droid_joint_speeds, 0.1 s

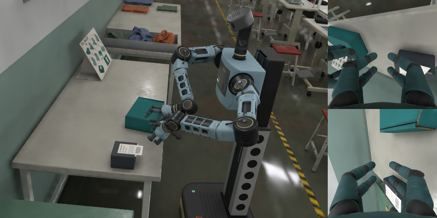R joints 97 -18 -121 89 -134 95 131, 485 82 931, 85 -22 -47, -46 12 -88, 28, tips 19 -22 131, 19 22 131, -19 22 131, -19 -22 131. L joints 50 79 -68 119 -89 39 106, 466 206 906, 37 -56 -74, 36 82 -44, 21, tips 18 19 131, 19 -19 131, -19 -20 131, -19 19 131. Torso joints 692. Base. Camera 594 1555 1807, -10 -87 -48, -99 7 8

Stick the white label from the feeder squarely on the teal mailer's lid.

[0.01, 0.03, 0.00, 0.05, -0.01, 0.01, 0.03, 0.75, 0.000, 0.000, 0.000, 0.000, 0.000, 0.000, 0.000, 0.000, 0.000, 0.000, 0.000, 0.000, 0.01, -0.01, 0.00, 0.02, -0.06, 0.01, 0.06, 0.81, 0.000, 0.000, 0.000, 0.000, 0.000, 0.000, 0.000, 0.000, 0.000, 0.000, 0.000, 0.000, 0.000, 0.012, 0.231, 0.31]
